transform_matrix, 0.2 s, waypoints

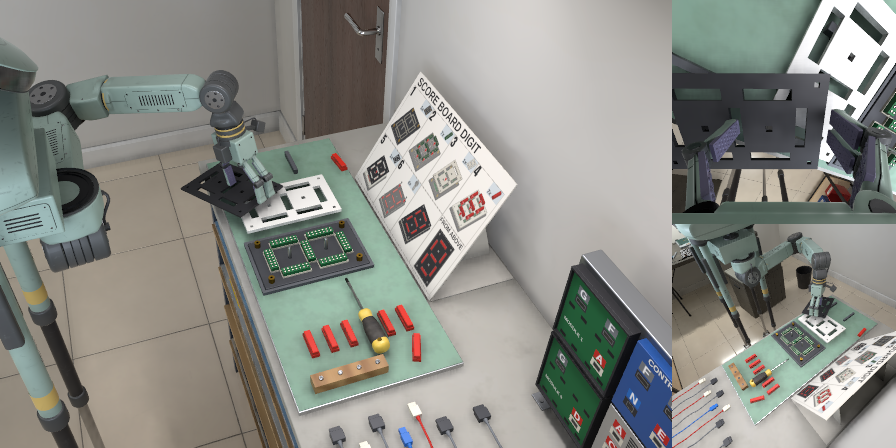R 593 187 58, 14 -14 -98, 45 -87 18, 106. Base. Camera 333 -1082 1115, 26 69 -67, 94 -34 0
matrix: 0.882 0.451 0.135 0.593 0.467 -0.873 -0.138 0.187 0.056 0.185 -0.981 0.058; gripper: 0.106
base: 0.000 0.000 0.000

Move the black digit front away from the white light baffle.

matrix: 0.882 0.451 0.136 0.594 0.467 -0.873 -0.137 0.186 0.057 0.185 -0.981 0.053
